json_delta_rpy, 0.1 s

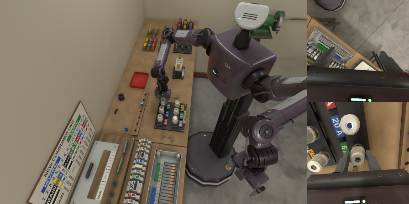R 345 -272 79, 0 0 -100, 73 -68 0, 41. L 403 481 470, 0 0 -100, 0 100 0, 110. Base. Camera 771 594 1249, -24 -59 -77, -90 43 -5

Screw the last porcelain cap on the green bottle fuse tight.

{"right": {"grip": 0.01}}
